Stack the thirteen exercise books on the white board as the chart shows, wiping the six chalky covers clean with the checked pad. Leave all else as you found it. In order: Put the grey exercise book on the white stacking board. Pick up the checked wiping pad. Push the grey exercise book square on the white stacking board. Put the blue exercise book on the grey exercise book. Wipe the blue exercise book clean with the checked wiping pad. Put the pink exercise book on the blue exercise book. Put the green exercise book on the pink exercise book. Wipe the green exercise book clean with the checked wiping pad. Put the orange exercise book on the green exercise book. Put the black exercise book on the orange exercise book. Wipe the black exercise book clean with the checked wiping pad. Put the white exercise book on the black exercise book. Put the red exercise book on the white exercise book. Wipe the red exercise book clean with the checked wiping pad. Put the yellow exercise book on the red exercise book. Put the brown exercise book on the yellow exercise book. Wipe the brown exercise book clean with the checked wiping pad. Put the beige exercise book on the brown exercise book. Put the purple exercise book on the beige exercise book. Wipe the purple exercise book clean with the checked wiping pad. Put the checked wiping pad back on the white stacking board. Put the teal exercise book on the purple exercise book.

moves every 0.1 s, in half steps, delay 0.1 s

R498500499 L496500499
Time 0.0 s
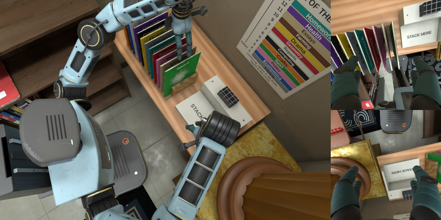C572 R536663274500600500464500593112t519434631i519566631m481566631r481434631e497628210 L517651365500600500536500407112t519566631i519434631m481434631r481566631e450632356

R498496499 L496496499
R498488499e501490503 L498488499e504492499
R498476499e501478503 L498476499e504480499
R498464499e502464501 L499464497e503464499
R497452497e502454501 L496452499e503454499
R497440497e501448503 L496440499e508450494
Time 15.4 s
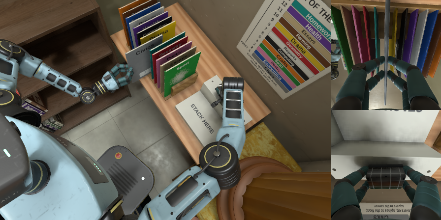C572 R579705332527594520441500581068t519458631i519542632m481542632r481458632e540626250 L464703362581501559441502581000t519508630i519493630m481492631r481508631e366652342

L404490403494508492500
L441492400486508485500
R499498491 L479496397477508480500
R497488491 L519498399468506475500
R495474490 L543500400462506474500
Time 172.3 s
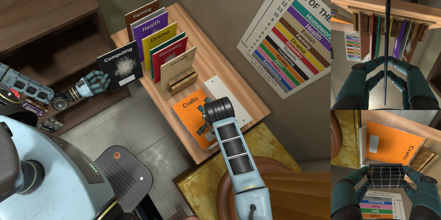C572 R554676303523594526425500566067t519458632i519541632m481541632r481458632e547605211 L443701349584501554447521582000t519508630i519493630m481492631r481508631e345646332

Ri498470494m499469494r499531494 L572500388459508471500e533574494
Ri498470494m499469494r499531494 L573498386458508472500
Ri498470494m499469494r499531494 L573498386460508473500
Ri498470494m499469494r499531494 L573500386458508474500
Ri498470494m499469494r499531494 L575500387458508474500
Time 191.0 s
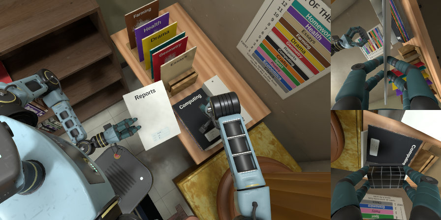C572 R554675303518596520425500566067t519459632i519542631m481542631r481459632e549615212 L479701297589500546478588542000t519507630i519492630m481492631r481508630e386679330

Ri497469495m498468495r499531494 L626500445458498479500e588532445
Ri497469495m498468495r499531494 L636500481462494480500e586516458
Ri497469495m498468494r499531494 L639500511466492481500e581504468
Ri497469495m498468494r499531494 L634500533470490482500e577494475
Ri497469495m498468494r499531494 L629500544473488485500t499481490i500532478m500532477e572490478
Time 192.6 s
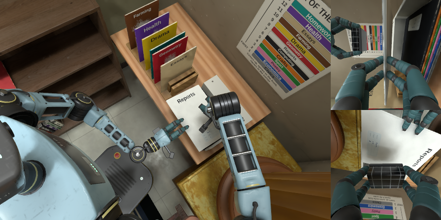C572 R554675303518596520425500566067t519459632i519542631m481542631r481459632e549615212 L526701299583501556500600500000t518507630i519492630m481492631r481508630e421685309

Ri497469495m498468495r499531494
Ri497468495m498468494r499531494 L502502501
Ri497468495m498468494r499531494
Ri497469495m498468495r499531494
Ri497469494m498468494r499531494
Ri497469494m498468494r499531494 Lt500482491i500532477m500533476r500471482
Ri497469494m498468494r499531494
Ri497469495m498468495r499531494 L499500496501500498500
Ri497469495m498468495r499531494 Le504492516
Ri497469494m498468494r499531494 Le511484524
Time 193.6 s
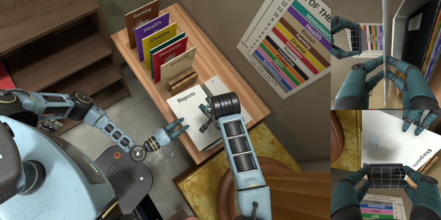C572 R554675303518596520425500566067t519459632i519542632m481542631r481459632e549615212 L527701299583500556500600500000t519507630i519492630m481492631r481508630e421685309

Ri497469494m498468494r499531494 Le520476531
Ri497469494m498468494r499531494 L503508497
Ri497469495m498468495r499531494 L506520495502498501500
Ri497469495m498468495r499531494 L510542495499496502500e513496491
Ri497469494m498468494r499531494 L515562492499494504500
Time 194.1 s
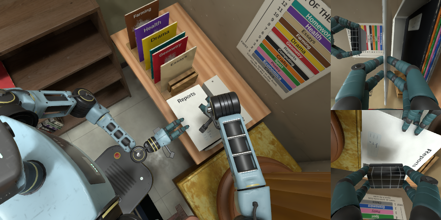C572 R554675303518596520425500566067t519459632i519542632m481542632r481459632e549615212 L527703299582500557500600500000t519507630i519492630m481492631r481508630e425682311

Ri497469494m498468494r499531494 L516574495496494505500
Ri497469494m498468494r499531494 L514576494496496507500
Ri497469495m498468495r499531494 L510570495496498507500
Ri497469495m498468495r499531494 L508566496496500507500
Ri497469494m498468494r499531494 L505556497496502505500e510498486
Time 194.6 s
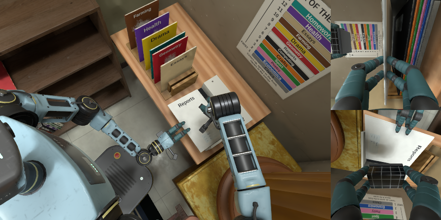C572 R554675303518596520425500566067t519459632i519542632m481542632r481459632e549615212 L530717298580504559496600497000t519508630i519492630m481492631r481508630e428684302

Ri497469494m498468494r499531494 L503544497t500483492i500530480m500530479r500474484e512494495
Ri497469495m498468495r499531494 L503528497t500492497i500514493m500515492r500487494
Ri497469495m498468495r499531494 L501516496499502502500t500500499i500499500m500499500r500500499
Ri497469494m498468494r499531494 Lt500502499i500497500m500497500r500502499
Ri497469494m498468494r499531494 Lt500504499i500495500m500495500r500503499
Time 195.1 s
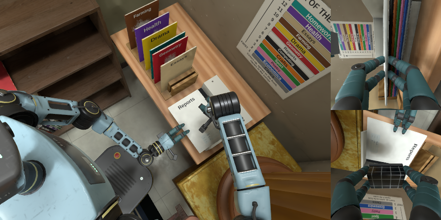C572 R554675303518596520425500566067t519459632i519542632m481542632r481459632e549615212 L530723299581506559495600496001t519509631i519492630m481492630r481509631e430683300

Ri497469495m498468495r499531494 L501500496500502500500t500506500i500493500m500492500r500506500
Ri497469495m498468495r499531494 Lt500507501r500507501
Ri497469494m498468494r499531494 Lt500504501r500505501
Ri497468494m498468494r499531494 L499502497r500502501
Ri497469495m498468495r499531494 L483502486
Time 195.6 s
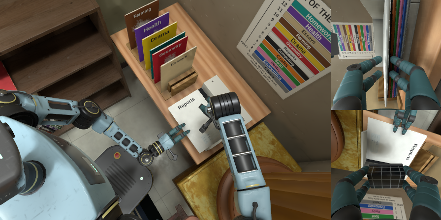C572 R554675303518596520425500566067t519459632i519542631m481542631r481459632e549615212 L531723298581507558495600496017t519517631i519484631m481483631r481517631e430683301

Ri497469495m498468495r499531494 L463502472
Ri497469494m498468494r499531494 L456490467500504500500
Ri497468494m498468494r499531494 L467472477500512500500
Ri497469494m498468494r499531494 L495468496500512500500
Ri497469495m498468495r499531494 L527476515
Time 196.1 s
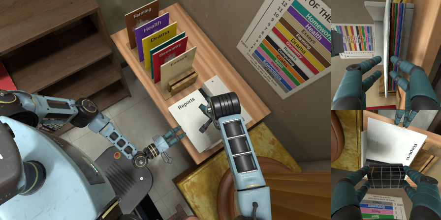C572 R554675303518596520425500566067t519459632i519542631m481542631r481459632e549615212 L525722294583507556494600496017t519517631i519483631m481483631r481517631e426685304

Ri497469495m498468495r499531494 L544488522
Ri497469494m498468494r499531494 L546498520503502499500
Ri497468494m498468494r499531494 L533500514
Ri497469495m498468495r499531494
Ri497469495m498468495r499531494 L508500502
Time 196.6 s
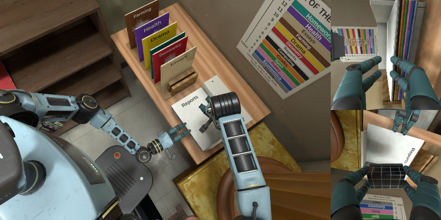C572 R554675303518596520425500566067t519459632i519542631m481542631r481459632e549615212 L531719298585506553495600497017t519517631i519483631m481483631r481517631e428683306

Ri497469494m498468494r499531494
Ri497468494m498468494r499531494
Ri497469495m498468495r499531494 Lr500502501
Ri497469495m498468495r499531494
Ri497469494m498468494r499531494
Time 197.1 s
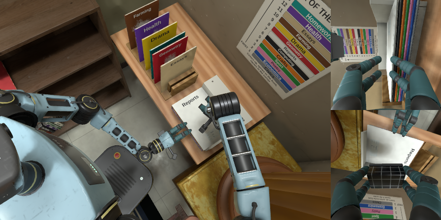C572 R554675303518596520425500566067t519459632i519542632m481542632r481459632e549615212 L532719298585507553494600497017t519517631i519483631m481483631r481516630e428683305

Ri497468494m498468494r499531494 L503502499
Ri497468495m498468495r499531494 L495500494r500503502e497494516
Ri497469495m498468495r499531494 L484498491r500502501
Ri497469494m498468494r499531494 L471492493504500501500t500495498i500507498m500507498r500493498
Ri497469494m498468494r499531494 L458486502507498504500t500489496i500516494m500516494r500483493
Ri497468494m498468494r499531494 L447480523514496509500t500485494i500522490m500523490r500477489
Ri497469495m498468495r499531494 L441478549524496511500t500503501i500497501m500497501r500502501
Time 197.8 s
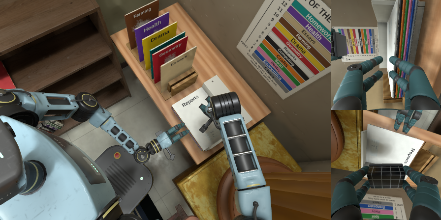C572 R555675303517596520425500566067t519459632i519542631m481542631r481459632e550615212 L528718298585507553493600498007t519512629i519489629m481488629r481512629e426683308

Ri497469495m498468495r499531494 L437480577531496516500t500507503i500490504m500492504r500509504e446480588
Ri497469494m498468494r499531494 L431484596536500519500t500506503m500492504e438468598
Ri497468494m498468494r499531494 L428486605539500523500e431460600
Ri497468494m498468494r499531494 L428486605541502523500i500498501r500502501e429454595
Ri497469495m498468495r499531494 L433486596543500524500i500499501e435454581
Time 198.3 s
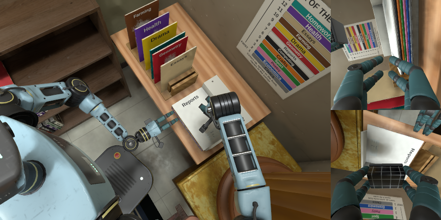C572 R554675303518596520425500566067t519459632i519542631m481542631r481459632e549615212 L515714313583506555482597517012t519514631i519486630m481487631r481514631e415679324

Ri497469495m498468495r499531494 L442486585543500524500
Ri497469494m498468494r499531494 L454488567543500524500
Ri497468494m498468494r499531494 L464490556541500523500
Rt501518499i497468495m498468495r499531495 L469492547541502523500
Ri497469495m498468495r499531494 L470492543540502525500
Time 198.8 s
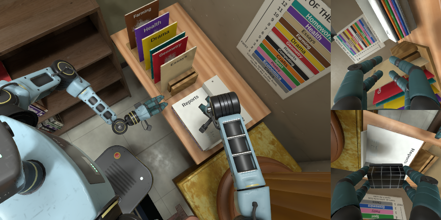C572 R554675303518596520425500566067t519459632i519542631m481542631r481459632e549615212 L504711330583504555467583544013t519514631i519485631m481486631r481515631e405671337

Ri497469495m498468495r499531494 L471494539542500526500e476466530
Ri497469494m498469494r499531494 L471492539542500526500e479466527
Ri497469494m498469494r499531494 L471492539543500524500e480466525
Ri497469494m498469494r499531494 L471492541541500523500
Ri497469494m498469494r499531494 L471492539540500525500
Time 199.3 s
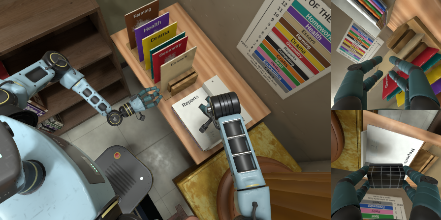C572 R554675303518596520425500566067t519459632i519542632m481542632r481459632e549615212 L497709340583502555454558567013t519514631i519485631m481486631r481515631e399664343

Ri497469494m498469494r499531494 L472492542540500525500
Ri497469494m498469494r499531494 L473492540542500526500
Ri497469494m498469494r499531494 L473492540543500524500
Ri497469494m498469494r499531494 L471492539540500525500
Ri497469494m498469494r499531494 L474492542537500522500e480468517
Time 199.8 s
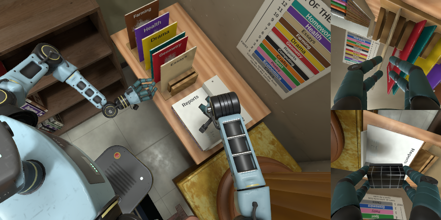C572 R554675303518596520425500566067t519459632i519542632m481542632r481459632e549615212 L492707348583500556447530579013t519514631i519485631m481486631r481515631e395660346

Ri497469494m498469494r499531494 L480494544531500520500
Ri497469494m498469494r499531494 L486496544524500516500
Ri497469494m498469494r499531494 L493498536517500512500
Ri497469494m499469494r499531494 L497500524
Ri497469494m499469494r499531494 L500500513
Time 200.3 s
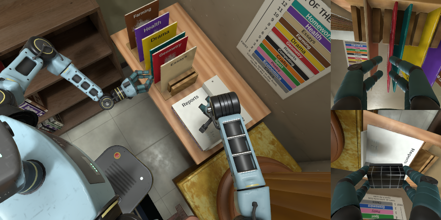C572 R554675303518596520425500566067t519459632i519542632m481542632r481459632e549615212 L488706357583500555445506583013t519514631i519485631m481486631r481515631e391654349

Ri497469494m499469494r499531494 L501500504504498501500
Ri497469494m499469494r499531494
Ri497469495m499469495r499531494
Ri497469495m499469495r499531494 L499500496500500500500
Ri497469494m499469494r499531494
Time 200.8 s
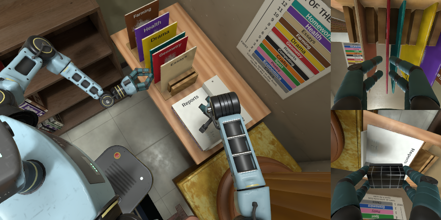C572 R554675303518596520425500566067t519459632i519542632m481542632r481459632e549615212 L488706359583500556444503583013t519514631i519485631m481486631r481515631e391654349

Ri498469494m499469494r499531494
Ri498469494m499469494r499531494
Ri498469495m499469495r499531494 L501500496
Ri498469495m499469495r499531494
Ri498469494m499469494r499531494 L502500494
Ri498469494m499469494r499531494
Ri498469494m499469494
Ri498469495m499469495
Ri498469495m499469495
Ri498469494m499469494
Ri498469494m499469494
Ri498469494m499469494 L513500506500492500500
Ri498469495m499469495 L532500518500482500500
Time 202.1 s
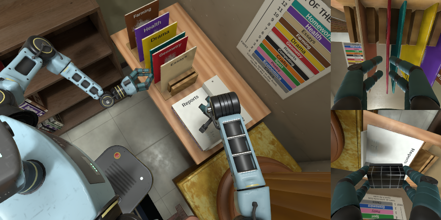C572 R554675303518596520425500566067t519459632i519542632m481542632r481459632e549615212 L488706359583500556444503583013t519514631i519485631m481486631r481515631e391654349

Ri498469495m499469495 L545500524500478500500
Rt500518498i498469494m499469494 L545500524t500498500i500503500m500502500r500498500
Ri498469494m499469494 L535500517t500495500i500505500m500505500r500495500
Ri498469495m499469495 L522498511i500505500e523498499
Ri498469495m499469495 L511500505t500495500i500505500m500505500r500495500
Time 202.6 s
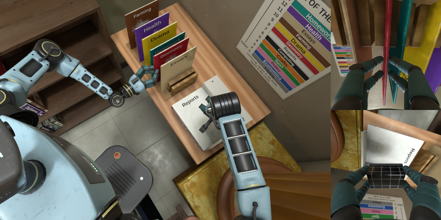C572 R554675303518596520425500566067t519459632i519542632m481542632r481459632e549615212 L496706364577500564436503577006t519511631i519489631m481489631r481511631e398657347

Ri498469495m499469495 L506500502t500501500i500505500m500501500r500495500
Ri498469494 Lt500501500i500505500r500495500
Ri498469494 Lt500493497i500509496m500510496r500492496
Ri498469495 L503500497t500484493i500520489m500522489r500480489
Ri498469495 Lt500477487i500530479m500532479r500469479
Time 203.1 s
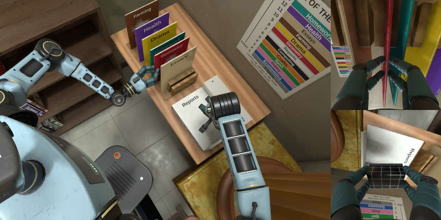C572 R554675303518596520425500566067t519459632i519542632m481542632r481459632e549615212 L496706365577500564436503577001t519510631i519493631m481491631r481508631e399656347

Ri498469495 L494498492t500477487i500530479m500532479r500469479
Ri498469494 L483494486
Ri498469494 L463490472r500469479
Ri498469495 L443486460502502501500
Ri498469495 L420486446502504501500t500479488
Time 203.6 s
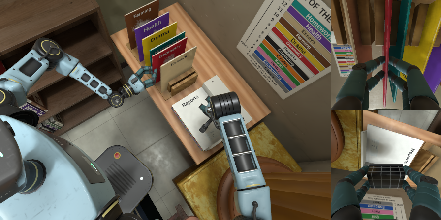C572 R554675303517596520425500566067t519459632i519542632m481542632r481459632e549615212 L493705363577500564436503577000t519509630i519493631m481492631r481508631e397656348

Ri498469495 L403486435502506501500e430486503
Ri498469495 L389488426503508499500e419488498
Ri498469495 L384490420503508499500e407492490
Ri498469495 L383492418503508499500e397496481
Ri498469495 L384492416501510498500e394498471
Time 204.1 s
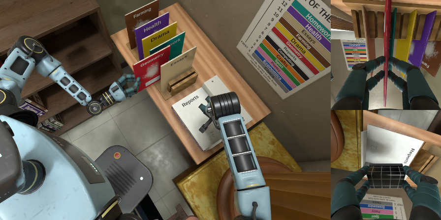C572 R554675303517596520425500566067t519459632i519542632m481542632r481459632e549615212 L473703350580501560440502580000t519509630i519493631m481492631r481508631e382654348

Ri498469495 L399490412496510492500e411498470
Ri499469495 L421492411491510489500e428504469
Ri499469495 L458494412482508484500e463516476
Ri499469495 L495498415471508479500
Ri499469495 L525498418464508474500
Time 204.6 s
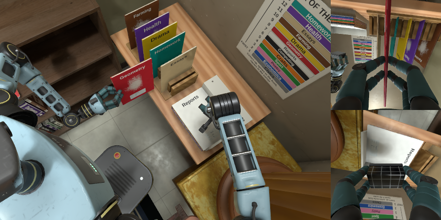C572 R554675303518596520425500566067t519459632i519542632m481542632r481459632e549615212 L456701333583501555445511583000t519508630i519493631m481492631r481508631e366655342

Ri499469494 L541500421460506473500
Ri499469494 L547500422460506473500
Ri499469495 L547500422460506473500
Ri499469495 L546500424460506473500e548540488
Ri499469495 L548500425458506472500e548538486
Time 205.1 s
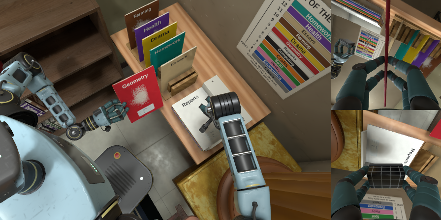C572 R554675303518596520425500566067t519459632i519542632m481542632r481459632e549615212 L464701318585500552453543577000t519508630i519493631m481492631r481508631e373665339

Ri499469494 L548500425458508474500t500480489i500531478m500531479r500469478e547536483
Ri499469494 L549500423458508474500e546536479
Ri499469495 L549500423457508476500e543536476
L549500423457506476500e544534472
L548500425457506476500e541532469
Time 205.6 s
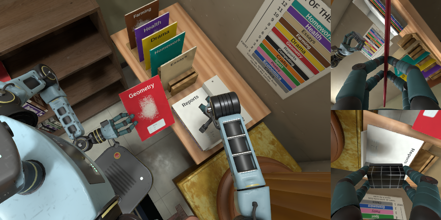C572 R554675303518596520425500566067t519459632i519542632m481542632r481459632e549615212 L474701303588500548466571561000t519508630i519493631m481492631r481507630e384675334

L548500425459506477500e541530469
L553500430459506477500e542528467
L563500440457504476500e545524468
L583500456457502476500
L601500477456498478500t500481491m500532478r500470480
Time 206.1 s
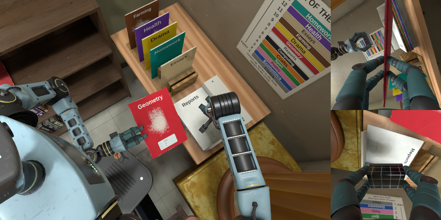C572 R554675303518596520425500566067t519459632i519542632m481542632r481459632e549615212 L485701290589500546481591537000t519508629i519492631m481491631r481507630e395684324

L618500499462494480500
L628500520466490481500
L627500535470490482500e571494480
L625500543473488485500e572488483
L611500540477490487500e565484487
